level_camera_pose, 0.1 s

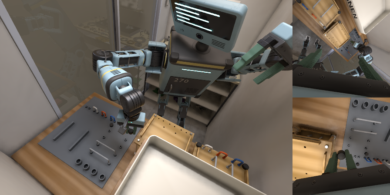R -16 566 346, 0 100 0, -100 0 9, 23. L 323 198 332, -43 90 -1, -89 -42 -17, 110. Base. Camera 780, 7 70 71, 100 -10 0
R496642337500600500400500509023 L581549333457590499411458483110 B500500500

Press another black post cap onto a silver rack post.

R504639331500600500400500501000
